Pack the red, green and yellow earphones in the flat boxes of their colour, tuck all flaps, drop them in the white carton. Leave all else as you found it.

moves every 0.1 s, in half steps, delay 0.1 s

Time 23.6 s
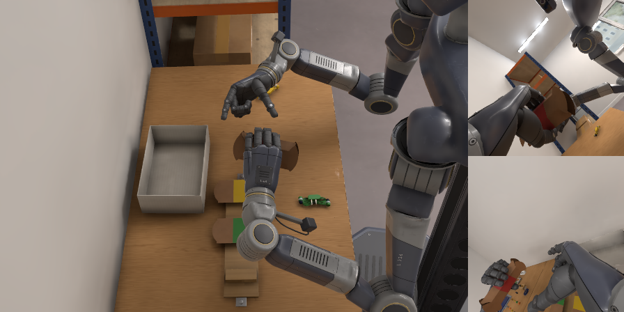C550 R504747496507506400401494492072t516487623i516606623m507543574r490540566l478539560e594785547 L512742465494545589482587455041t515484624i521426625m504430624r488421621l473424609e572776389

R519446485487512498500 L484474556530484494500
R512468475493506498500 L486476556529484493500
R507486475 L490480545523486495500
R502494482 L495486530516490496500
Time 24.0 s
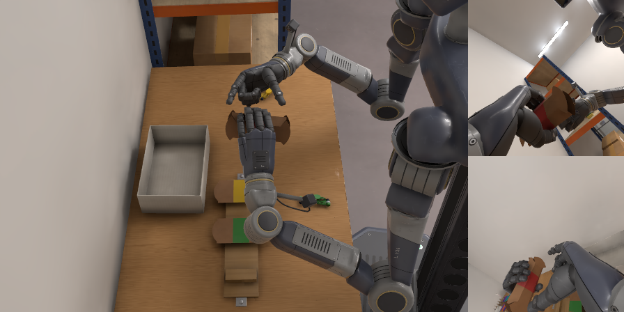C550 R507735493498497400400495502072t516487623i516606623m507543574r490540566l478539560e597786543 L508736478485524596492596474041t515484624i521426625m504430624r488421621l473424609e575783401

R502498490499500501500 L497492514509496498500
hold
hold
R503500500
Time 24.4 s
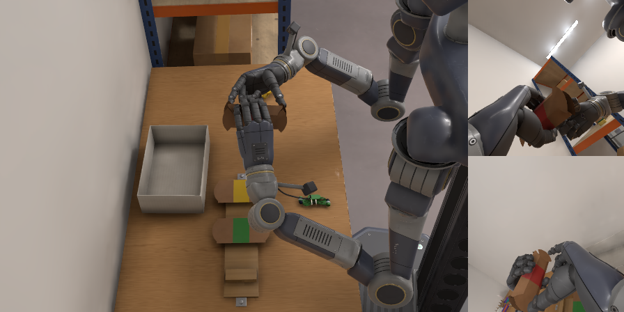C550 R507734491498496400400495502072t516487623i516606623m507543574r490540566l478539560e597786542 L507734482481518597494598481041t515484624i521426625m504430624r488421621l473424609e576784406

hold
L503500500
hold
hold
hold
Lt501484498i500511498r501503500l500502500
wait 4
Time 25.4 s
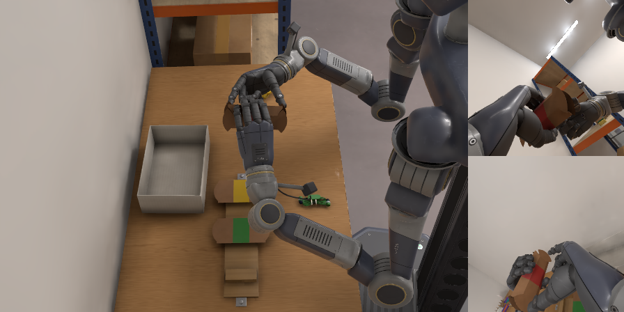C550 R507735491498496400400495502072t516487623i516606623m507543574r490540566l478539560e597786542 L507734482481518597494598481041t516484624i521427625m504430624r488422621l473424609e576784406

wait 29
Lr499503499l502502500
hold
hold
hold
Lm500502499l500501500
hold
hold
hold
hold
hold
hold
hold
R501500486500502500500
R498502472501504501500
R500500467501502501500
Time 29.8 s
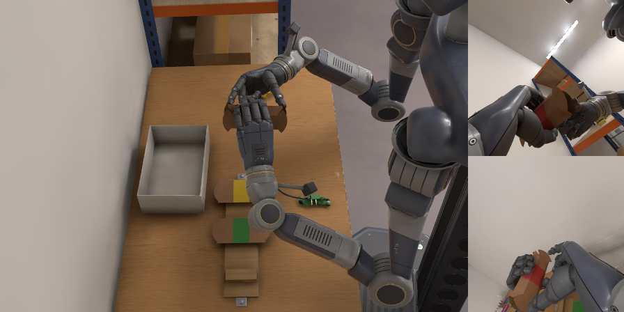C550 R507735490498496400400495502072t516487623i516606623m507543574r490540566l478539560e597787542 L507734482481518597494598481041t516484624i521427625m504430624r487422621l473424609e576784406

R501496472
R501492475500498500500e489496515
R502492476
R502496487
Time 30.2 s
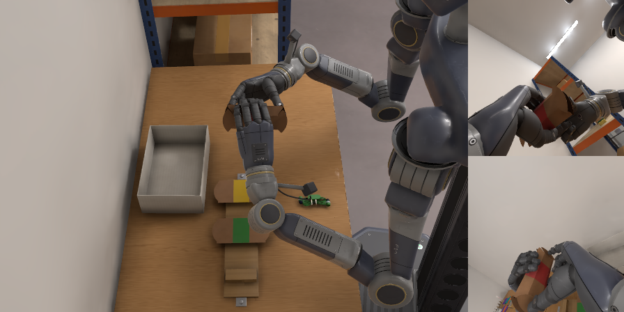C550 R507734483498497400400495503072t516487623i516606623m507543574r490540566l478539560e596786543 L507734482481518597494598481041t516484624i521427625m504430624r487422621l473424609e576784406

R503498494
hold
hold
hold
